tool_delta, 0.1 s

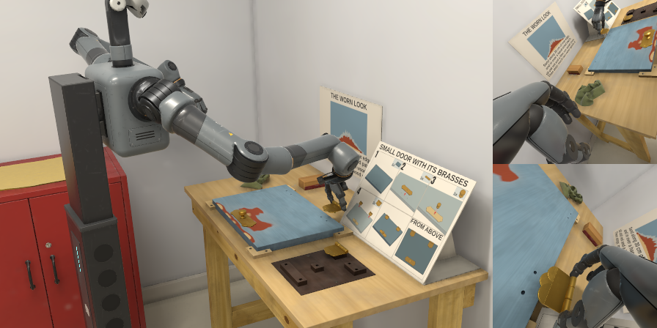R 266 730 1671, 22 97 8, -26 -2 97, 35, tips 17 12 124, 27 82 125, 6 45 64, -14 43 57. L -251 556 2190, -2 100 -7, -96 0 28, 41, tips 17 -18 123, 26 -75 125, 6 -75 125, -15 -75 121. Camera 803, -2 33 94, 100 5 0

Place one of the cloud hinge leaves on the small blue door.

R511498502499502501484t505527495i498473494m500500500r500500500 L499500500500500500499t500500500i500500500m500500500r500500500
